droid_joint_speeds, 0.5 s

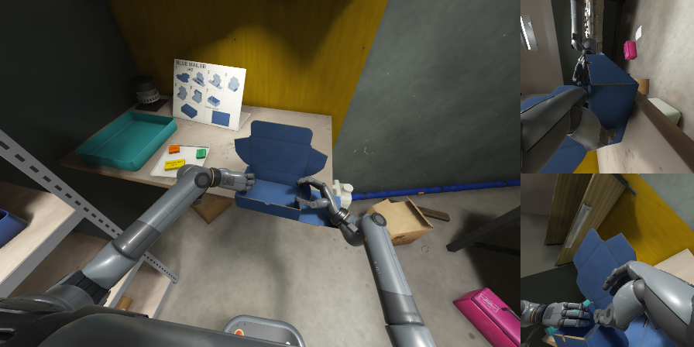R joints -2 14 -4 94 118 -48 -31, 533 -68 932, 8 99 -7, 91 -4 42, 39, tips 20 21 123, 26 76 124, 6 77 125, -15 78 121. L joints 8 36 -20 109 69 -49 -95, 584 139 889, 72 -17 -67, 17 98 -6, 13, tips 17 -36 122, 25 -66 124, 6 -65 124, -14 -62 121. Torso joints 704. Base. Head 8 48. Camera 126 11 1458, 66 9 -74, 14 -99 0

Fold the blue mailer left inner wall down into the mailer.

[0.00, 0.00, 0.00, 0.00, 0.00, 0.00, 0.00, 0.56, 0.000, 0.000, 0.000, 0.000, 0.000, 0.000, 0.000, 0.000, 0.000, 0.000, 0.000, 0.000, -0.01, -0.02, -0.02, -0.05, 0.02, 0.03, -0.06, 1.00, 0.001, -0.014, -0.005, 0.000, 0.005, 0.000, 0.000, 0.004, -0.002, 0.000, 0.000, 0.000, 0.000, 0.000, 0.000, 0.000, 0.00, 0.00]
